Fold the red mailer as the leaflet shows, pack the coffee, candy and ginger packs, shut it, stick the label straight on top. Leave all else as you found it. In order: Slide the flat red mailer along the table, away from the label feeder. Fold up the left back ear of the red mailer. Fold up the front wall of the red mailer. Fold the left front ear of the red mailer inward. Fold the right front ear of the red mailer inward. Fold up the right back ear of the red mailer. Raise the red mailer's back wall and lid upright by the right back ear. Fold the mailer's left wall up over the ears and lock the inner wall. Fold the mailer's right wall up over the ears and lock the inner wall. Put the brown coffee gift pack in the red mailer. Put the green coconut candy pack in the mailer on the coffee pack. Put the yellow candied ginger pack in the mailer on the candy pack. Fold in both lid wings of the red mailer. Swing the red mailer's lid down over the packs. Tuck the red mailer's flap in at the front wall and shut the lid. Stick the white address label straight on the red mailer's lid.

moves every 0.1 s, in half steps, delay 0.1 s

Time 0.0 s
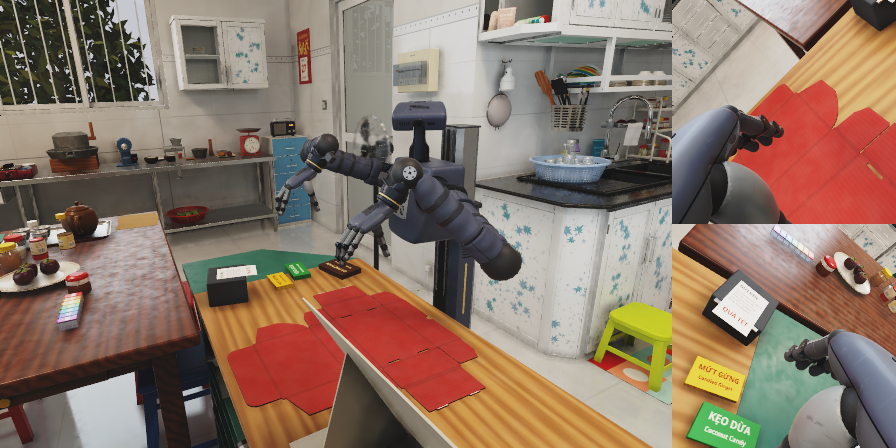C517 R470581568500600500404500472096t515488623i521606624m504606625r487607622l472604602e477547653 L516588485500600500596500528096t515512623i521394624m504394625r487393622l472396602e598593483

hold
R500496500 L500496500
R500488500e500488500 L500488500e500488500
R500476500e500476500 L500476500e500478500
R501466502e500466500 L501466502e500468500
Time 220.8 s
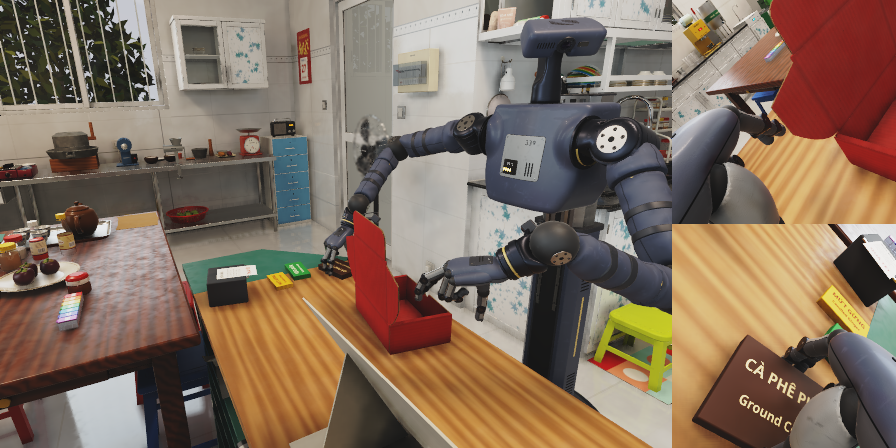C517 R501633574500600500424500435081t515500625i523596626m506596625r490540560l479539554e559544647 L554594431474594520591531474096t515512623i524394624m506393625r490460566l479461560e659588427

Rr500501498l500501498
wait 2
Rr499501499l500501499
R500492500
R500468500
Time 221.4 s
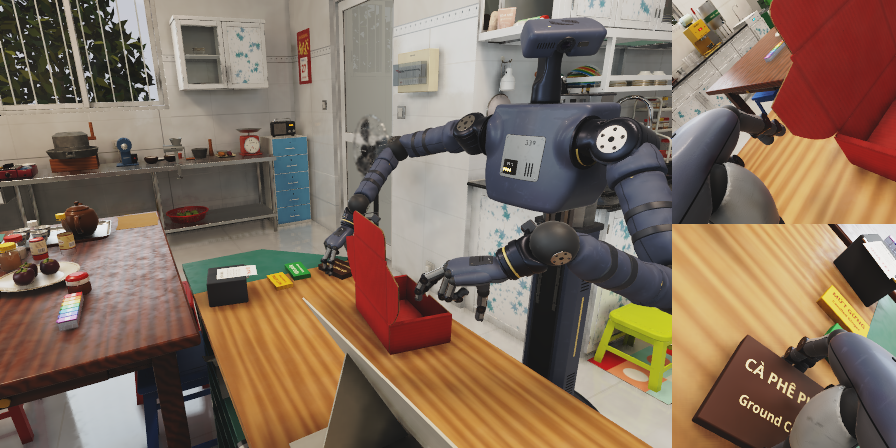C517 R501633574500600500424500435081t515500625i523596626m506596625r490541557l478541552e559544647 L554594431474594520591531474096t515512623i524394624m506393625r490460566l479461560e659588427

R503440497500504500500t501509500r500501499l500501499
R515422484500510500500 L502500499
R531420467500516500500
R544426452500518500500
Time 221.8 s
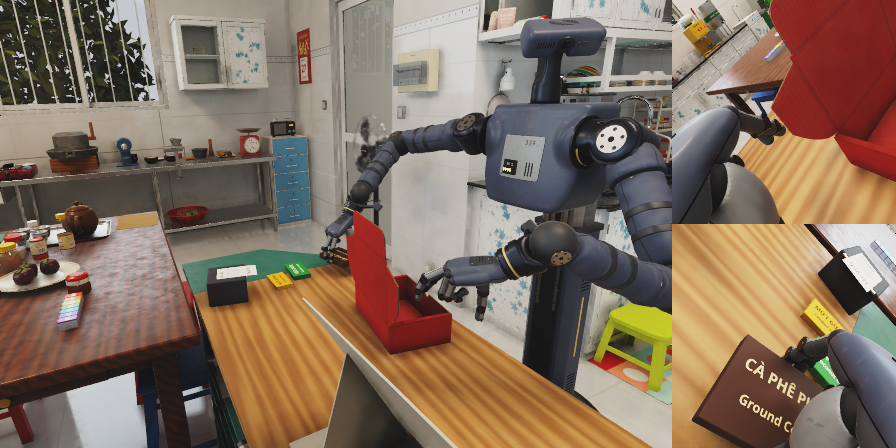C517 R503620572500600500420500439081t515500625i523596626m506596625r490542556l478542551e561540649 L554594431474594520591531474096t515512623i524394624m506393625r490460566l479461560e659588427

R553436440500518500500
R557452428500518500500t501511501i500494500m500494500r500501500
R558466419500520500500
R558478413500520500500
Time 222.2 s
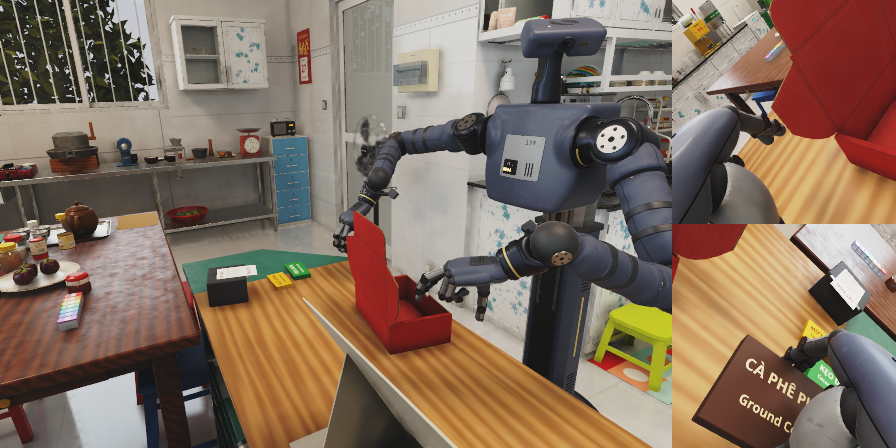C517 R515608558500600500413500451081t515500625i524596626m506596625r490543556l478542551e559541648 L554594431474594520591531474096t515512623i524394624m506393625r490460566l479461560e659588427

R557488411499520498500
R554494408501520497500
R549496406502518499500e448570391
R541498402500514500500e455562382
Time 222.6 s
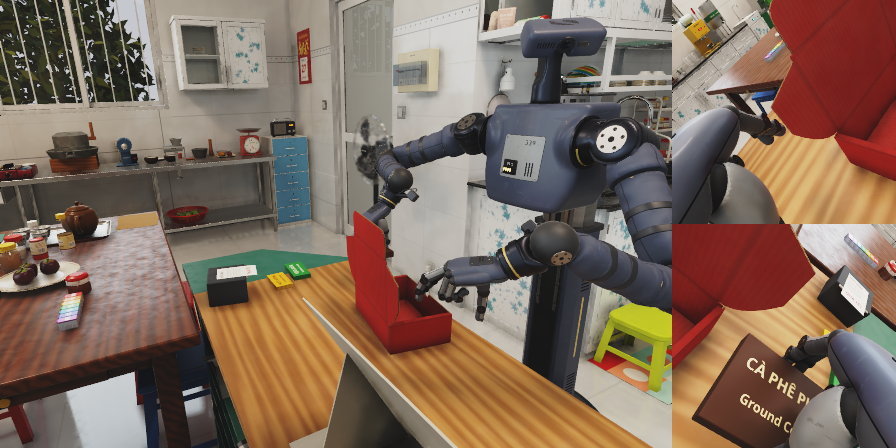C517 R527605539500600500406500465081t516500625i524596625m506596625r490543556l478542551e549555632 L554594431474594520591531474096t515512623i524394624m506393625r490460566l479461560e659588427

R534500400500510500500e466554376
R529502398502506499500e473544378
R526502397e482534381
R524504397t499511501e490526386
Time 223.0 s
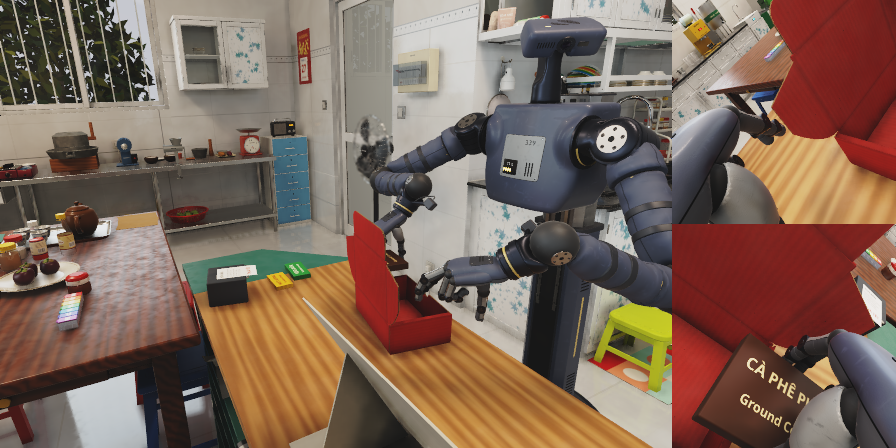C517 R534605517500600500404500471081t516500625i524596625m506596625r490543556l478542551e541566606 L554594431474594520591531474096t515512623i524394624m506393625r490460566l479461560e659587427

R522504398e496520391
R521506399e503514392
R520504408e506508406
R512502445
